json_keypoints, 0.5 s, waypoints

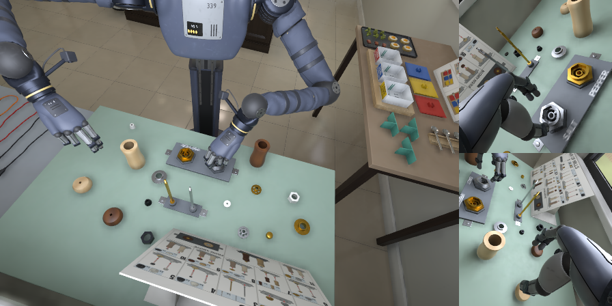R 471 -303 193, 0 0 -100, 64 77 0, 68, tips 15 5 124, 24 88 125, 7 88 125, -10 40 66, -22 39 59. L 446 61 80, -6 -6 -100, -71 70 0, 50, tips 15 -13 125, 23 -78 125, 6 -79 125, -10 -41 66, -21 -39 59. Base. Camera 847 41 711, -55 8 -83, 1 100 9
{"right": {"points": [470.6, -302.4, 313.3, 442.4, -336.4, 193.3, 499.1, -268.9, 193.3], "thumb": [15.0, 5.0, 124.3], "index": [23.7, 88.1, 125.4], "middle": [6.7, 88.2, 125.4], "ring": [-9.7, 40.2, 65.8], "little": [-21.6, 39.2, 59.2]}, "left": {"points": [452.9, 68.0, 199.4, 420.6, 86.1, 80.0, 470.7, 36.6, 79.7], "thumb": [14.9, -13.1, 124.6], "index": [23.4, -78.3, 125.3], "middle": [5.9, -78.7, 125.1], "ring": [-9.8, -40.6, 65.8], "little": [-20.9, -38.8, 59.4]}, "base": [0.0, 0.0, 0.000]}

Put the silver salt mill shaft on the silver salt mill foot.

{"right": {"points": [470.8, -302.2, 313.2, 442.6, -336.3, 193.2, 499.5, -268.6, 193.1], "index": [23.7, 88.6, 125.3], "middle": [6.6, 88.4, 125.5], "ring": [-9.7, 40.2, 65.7], "little": [-21.0, 38.9, 58.4]}, "left": {"points": [523.5, 97.1, 224.5, 474.9, 74.0, 114.4, 514.9, 44.1, 114.3], "thumb": [15.0, -25.5, 124.7], "index": [23.4, -68.2, 125.4], "middle": [5.8, -68.8, 125.1], "ring": [-9.9, -40.5, 65.5], "little": [-20.6, -38.6, 59.4]}, "base": [0.1, 0.0, 0.000]}
